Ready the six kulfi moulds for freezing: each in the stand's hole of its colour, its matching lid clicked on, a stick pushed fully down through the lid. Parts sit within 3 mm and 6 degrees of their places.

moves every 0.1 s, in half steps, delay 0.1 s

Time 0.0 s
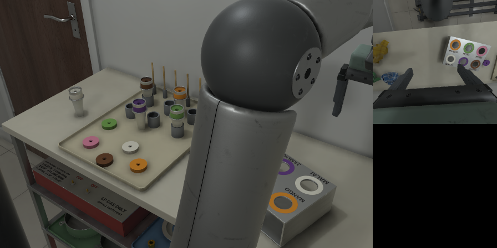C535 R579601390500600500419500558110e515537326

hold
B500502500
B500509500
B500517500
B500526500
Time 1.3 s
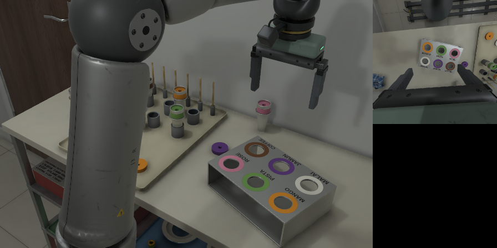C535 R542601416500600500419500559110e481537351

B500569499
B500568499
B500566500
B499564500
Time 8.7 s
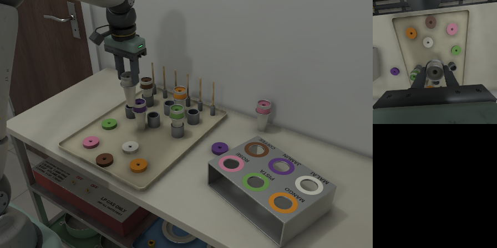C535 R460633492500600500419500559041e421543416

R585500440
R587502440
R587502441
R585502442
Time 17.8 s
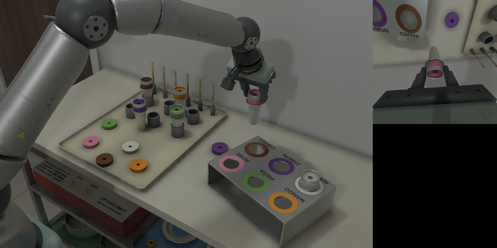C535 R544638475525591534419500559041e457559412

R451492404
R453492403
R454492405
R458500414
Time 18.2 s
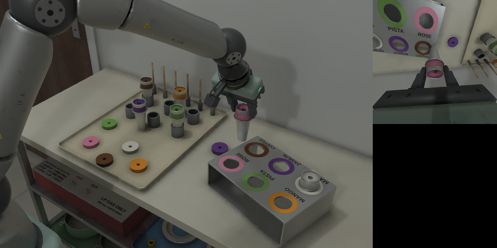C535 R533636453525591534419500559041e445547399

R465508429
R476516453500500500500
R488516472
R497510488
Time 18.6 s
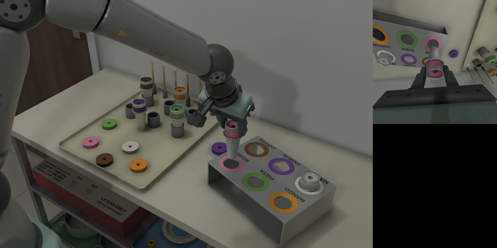C535 R526638440525590534419500559041e438542391

hold
hold
hold
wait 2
R501510502
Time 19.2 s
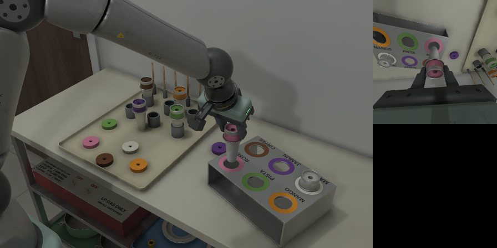C535 R526639439525591534419500559041e437542391

R501524502
R501546502
R500564500
R500570500
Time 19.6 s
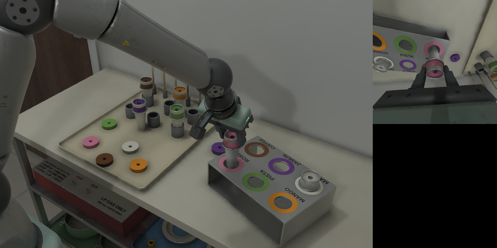C535 R526647439525591534419500559041e440543391

R500564500
R498546501
R500526500
R499512498
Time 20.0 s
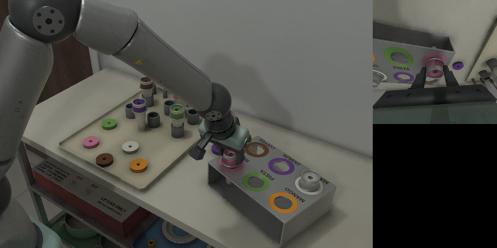C535 R526659439525591534419500559041e448547392

hold
hold
R500500500500500500521
R500496500
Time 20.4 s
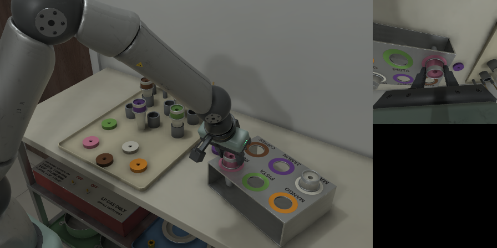C535 R526660439525591534419500559043e449548392

R500482500
R500462500
R499436502
R495418510498500501500
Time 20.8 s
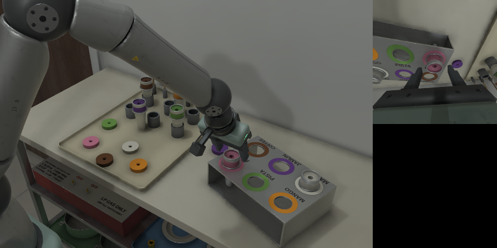C535 R526654439525591534419500559062e446546392

R476432538493498506500
R459464566488500510500
R451494583484500511500
R446508586484500511500
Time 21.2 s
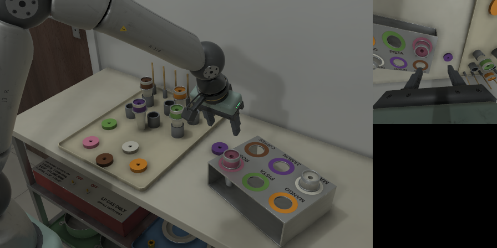C535 R520642450521594528419500559062e438543396

R446516588484500511500
R446516588485500513500
R446516586485500513500
R446516586484500511500
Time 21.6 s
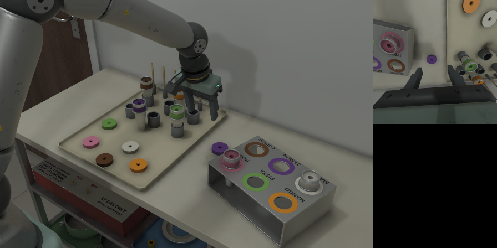C535 R508645469512598517419500559062e437546408

R445516589484500511500
R446516586485500513500
R453520574486500510500
R463526561490500507500
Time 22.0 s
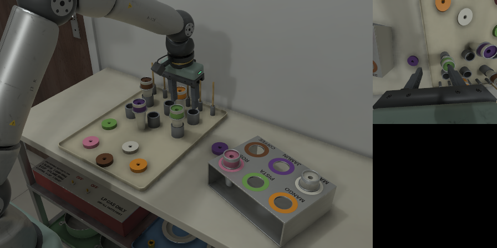C535 R496649488503600504419500559062e439552422

R476526538495500506500
R487520520497500503500
R494510508
hold
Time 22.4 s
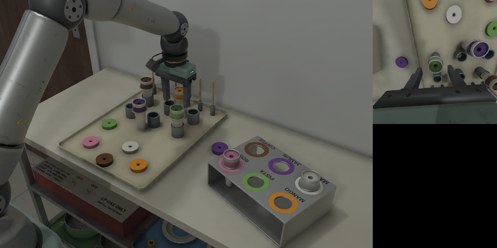C535 R491654496500600499419500559062e440558430

hold
hold
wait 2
R502500499
hold
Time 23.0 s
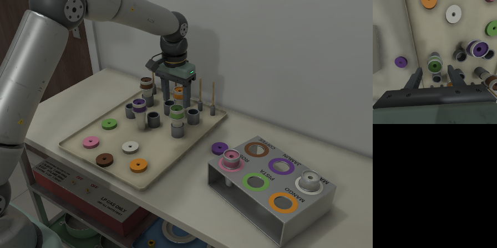C535 R491654496500600500419500559062e440558430

hold
hold
R500516500
R500534500
R500540500
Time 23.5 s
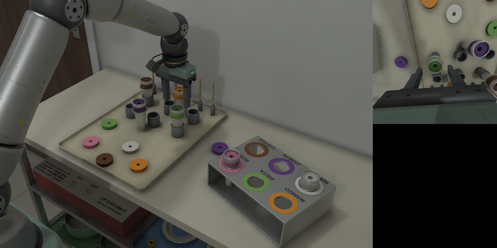C535 R491655496500600500419500559062e440559431

R499536498
R499520498
R500506500
hold
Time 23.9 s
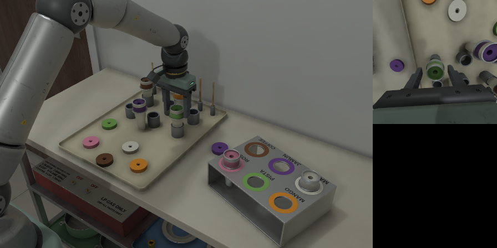C535 R491662496500600500419500559062e442561433

hold
R500500500500498500460
R500500500500498500460
R500500500500500500460
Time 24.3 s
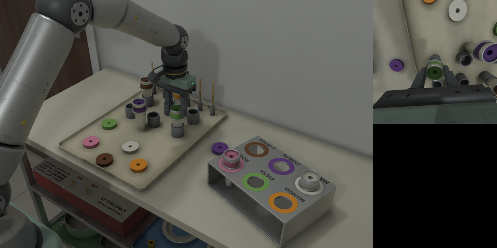C535 R491662496500600500419500558041e442561433

R500500500500502500490
R500492500500500500490
R500478500501500502490
R500452500
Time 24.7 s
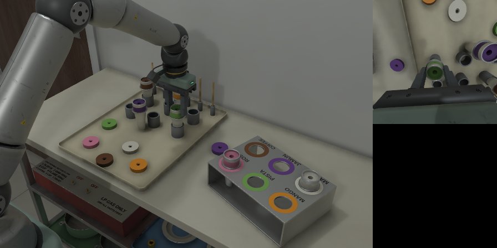C535 R491661496500600500419500559041e442561432

R500424500
R507414490
R520418469
R534436446500500500500
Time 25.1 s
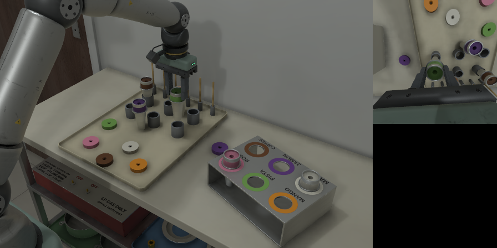C535 R492645494500600500419500559041e439556428

R544460429
R551476418
R553480416
R553482416
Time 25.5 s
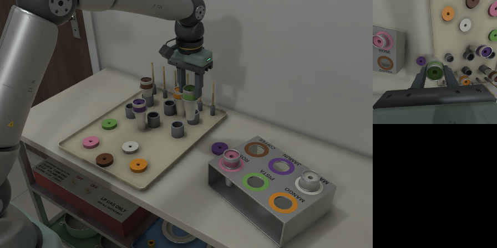C535 R502636478500600500419499559041e440551419

R553482416
R552482414
R553480416
R553480416
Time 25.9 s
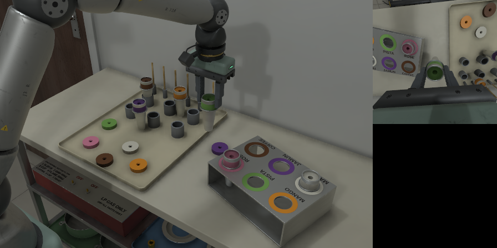C535 R514632459500600500419499559041e442549411

R553482416
R553482416
R555482415
R553494418
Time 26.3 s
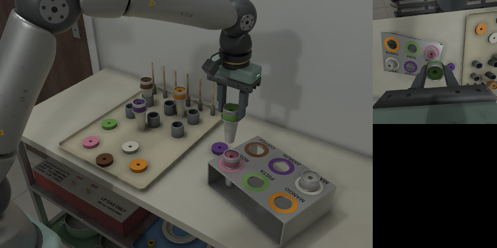C535 R526628440500600500419499559041e445549404

R552514420
R543534433
R530550452
R517548472
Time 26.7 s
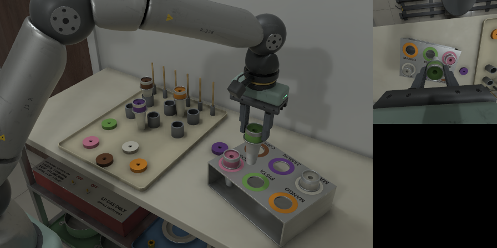C535 R537633424499600500419499559041e452551400

R507536488
R503518495
R501506498
hold
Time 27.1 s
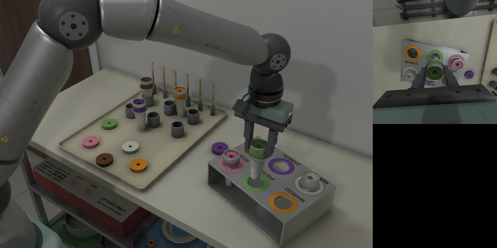C535 R538639421500600500419500559041e455553399

hold
hold
R500510500
R500524500
R500546500
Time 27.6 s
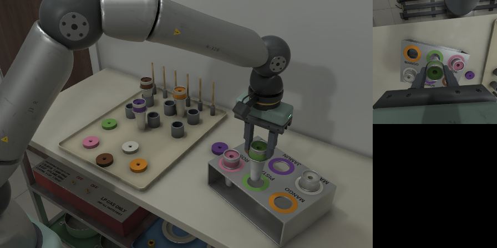C535 R538641421500600500419500559041e455553399

R500564500
R501570502
R501564502
R500544500
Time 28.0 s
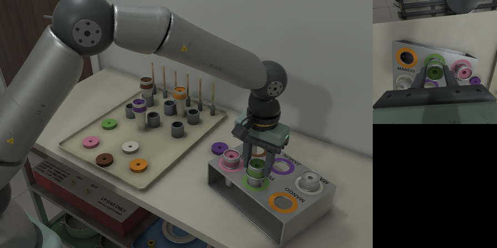C535 R538655421500600500419500559041e459557401

R500528500
R500512500
hold
hold
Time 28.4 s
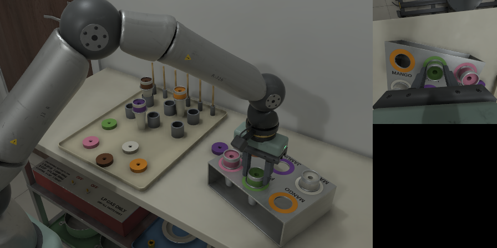C535 R538660421500600500419500559041e461559401

R500500500500500500521
R500496500
R500482500
R498464501
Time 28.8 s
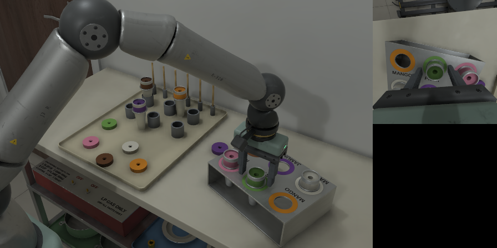C535 R538660421500600500419500559062e461559401

R497436503
R492418509
R472432531
R450460556
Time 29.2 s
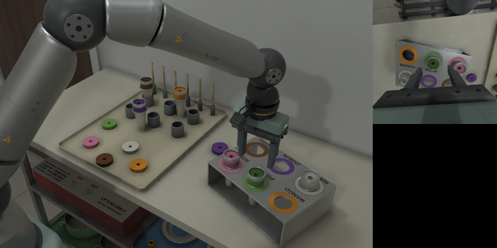C535 R537645423500600500419500559062e456554400

R436484573
R430502576
R431508578
R431508578
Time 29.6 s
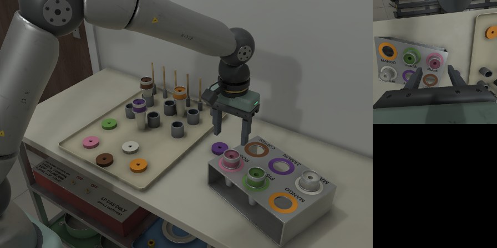C535 R522643439500600500419500559062e447549404

R430508576
R430510576
R431508578
R431508578
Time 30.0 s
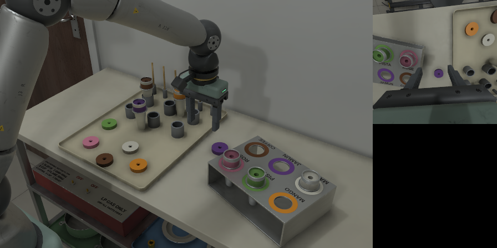C535 R507644456500600500419500559062e440547409

R430510576
R430510576
R430508576
R431508578
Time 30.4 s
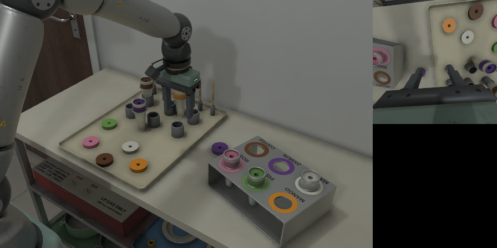C535 R491646473500600500419500559062e435547414

R431508578
R430508576
R430508576
R434510575
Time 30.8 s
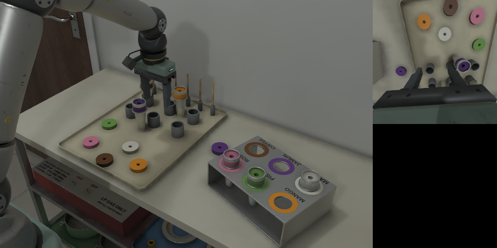C535 R475648491500600500419500559062e431549422

R442516567
R451522554
R468522534
R485518519
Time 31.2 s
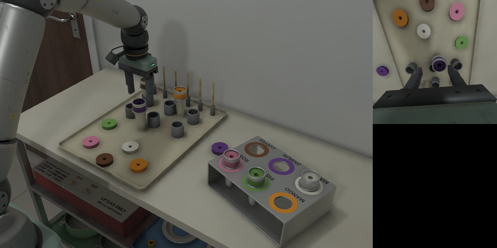C535 R463652504500600500419500559062e428553430

R494510508
hold
hold
hold
R502516499
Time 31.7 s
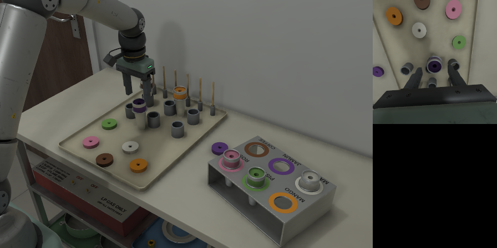C535 R462654506500600500419500559062e428554433

R502534499
R500540500
R499534498
R499520498
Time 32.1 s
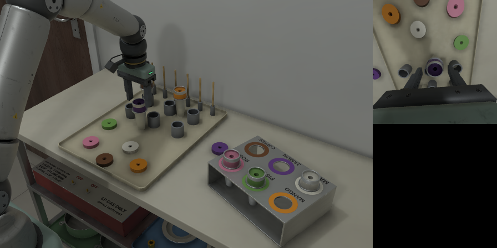C535 R462660506500600500419500559062e429556434

hold
R500500500
hold
R501500502500500500460
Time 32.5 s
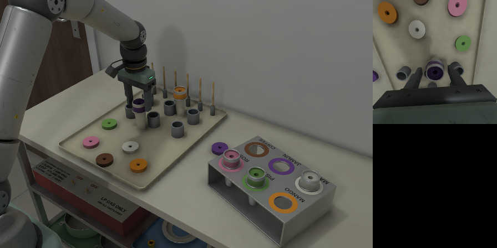C535 R462662505500600500419500559062e429557435

R500500500500500500460
R500500500500500500460
R500500500500500500490
R500498500500500500490
R500482500500500500490
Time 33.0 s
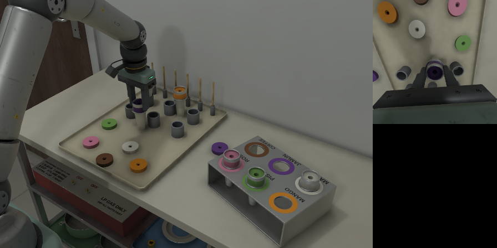C535 R462662505500600500419500559041e429557435

R500462500
R500432500
R505410494
R529416477
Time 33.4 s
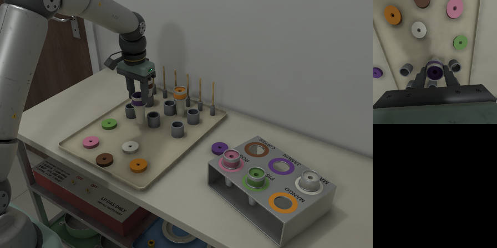C535 R462654506500600500419500559041e428554432

R556440457
R576468445
R584486438
R587496435
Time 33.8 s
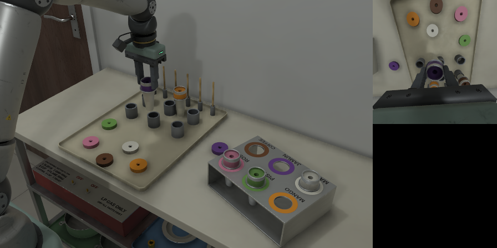C535 R473640497500600500419500559041e429550424

R587496433
R587496433
R587494435
R587496435
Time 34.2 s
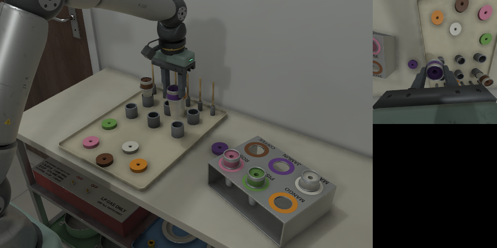C535 R492639483500600500419500559041e435549419

R585496434
R585496434
R587494435
R587496435
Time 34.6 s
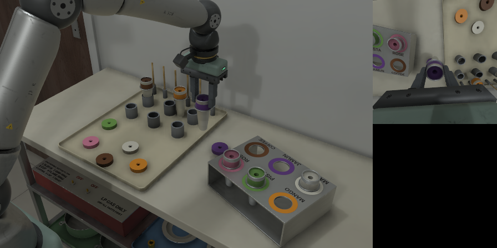C535 R512638468500600500419500559041e444552415

R587496435
R587494433
R587494433
R585496436
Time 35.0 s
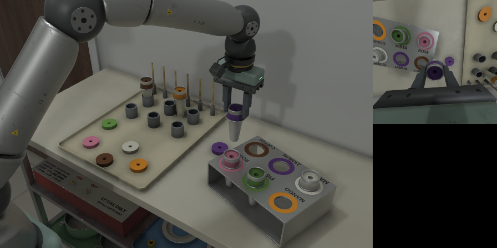C535 R532637453500600500419500559041e454557412

R584498436
R575504443
R565510450
R544514466
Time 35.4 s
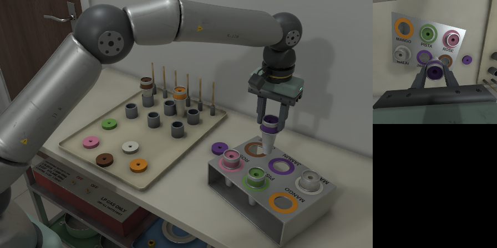C535 R550637439500600500419499559041e466565408

R522516483
R507510496
R502502499
hold
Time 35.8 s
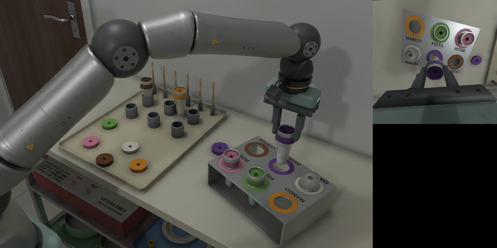C535 R556640435500600500419500559041e471570407

hold
R500510500
R500524500
R500546500
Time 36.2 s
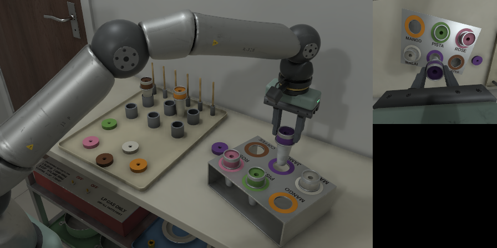C535 R556641434500600500419500559041e471570407

R500564500
R500570500
R500564500
R500546500
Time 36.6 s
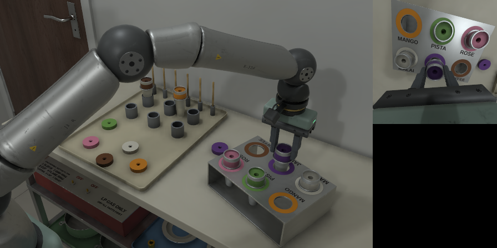C535 R556655434500600500419500559041e473573407

R500526500
R500512500
hold
hold
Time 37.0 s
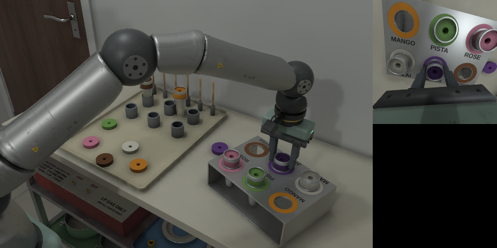C535 R556660434500600500419500559041e474575408

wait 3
R500502500
hold
hold
R500502500500500500521
R500498500
R500482500
R499462502
